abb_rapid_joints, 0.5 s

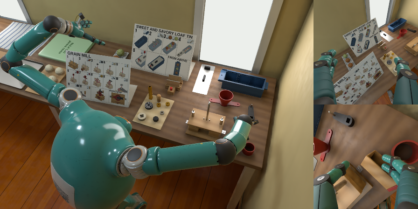R joints 109 74 -120 80 -59 35 -47, 620 -375 91, 41 18 -90, -43 -83 -36, 74, tips 0 -46 146, 12 45 147, -12 45 147. L joints 95 131 -30 122 -62 76 -74, 341 365 512, 79 -7 -61, -22 -96 -18, 126, tips 0 75 145, 12 -74 147, -12 -74 147. Torso joints 462. Base. Camera -245 -669 1338, 43 46 -77, 69 -72 -4
T_ROB_R: MoveAbsJ [109.4,74.4,-119.8,79.9,-58.7,34.9,-47.3], vmax, fine, tool0;
T_ROB_R: g_MoveTo 73.7;
T_ROB_R: Set_thumb [0.0,-46.0,145.8];
T_ROB_R: Set_index [11.5,44.6,146.8];
T_ROB_R: Set_middle [-11.5,44.9,146.8];
T_ROB_L: MoveAbsJ [95.3,131.1,-29.8,122.1,-61.5,75.7,-74.0], vmax, fine, tool0;
T_ROB_L: g_MoveTo 126.1;
T_ROB_L: Set_thumb [0.0,75.1,145.4];
T_ROB_L: Set_index [11.5,-74.1,146.5];
T_ROB_L: Set_middle [-11.5,-74.1,146.5];
Set_torso [461.6];
Set_base [0.0,0.0,0.0];

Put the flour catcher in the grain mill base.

T_ROB_R: MoveAbsJ [112.6,74.3,-122.3,84.5,-62.6,33.4,-41.3], vmax, fine, tool0;
T_ROB_R: g_MoveTo 74.2;
T_ROB_R: Set_thumb [0.0,-46.5,145.8];
T_ROB_R: Set_index [11.5,45.0,146.8];
T_ROB_R: Set_middle [-11.5,45.2,146.8];
